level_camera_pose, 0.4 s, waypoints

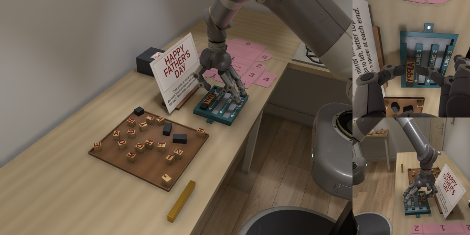R 144 644 965, 2 100 -1, 87 -3 -49, 23, tips 0 -25 158, 30 110 168, 0 21 161, -30 110 168. Camera 697, 0 63 78, 100 0 0
R536661491502600499587497451023t500500500i500500500m500500500r500500500

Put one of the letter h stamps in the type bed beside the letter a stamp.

R532652477502600499587497451023t500499500i500514489m500501500r500514490
